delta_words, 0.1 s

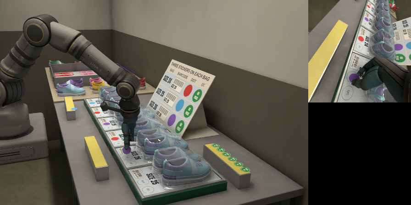R -86 460 956, -4 91 -41, 11 41 91, 3, tips 13 28 105, 13 50 106, 5 37 63. Base. Camera 505, 0 30 95, 100 -1 0

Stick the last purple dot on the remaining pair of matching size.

R down 18 near 1 tipaway 6 open 1t500500500i500500500m500500500
